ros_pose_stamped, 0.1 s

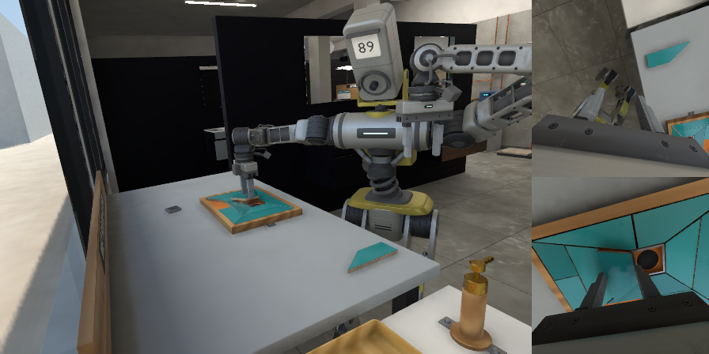R 268 -412 46, 0 0 -100, 48 88 0, 49. L 300 160 225, 0 0 -100, 52 -85 0, 55. Base. Camera 1110 275 386, -79 -56 -25, -56 82 -8
right_pose: {position: {x: 0.2677, y: -0.4123, z: 0.0462}, orientation: {x: 0.248, y: 0.969, z: 0.000, w: 0.002}}
right_gripper: {position: 0.0495}
left_pose: {position: {x: 0.2996, y: 0.1603, z: 0.2254}, orientation: {x: 0.963, y: 0.270, z: -0.001, w: 0.000}}
left_gripper: {position: 0.0552}
base: {forward: 0.0000, left: 0.0000, turn_left: 0.000}

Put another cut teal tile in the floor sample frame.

right_pose: {position: {x: 0.2677, y: -0.4123, z: 0.0452}, orientation: {x: 0.256, y: 0.967, z: 0.000, w: 0.002}}
right_gripper: {position: 0.0395}
left_pose: {position: {x: 0.2995, y: 0.1606, z: 0.2254}, orientation: {x: 0.963, y: 0.270, z: -0.001, w: 0.000}}
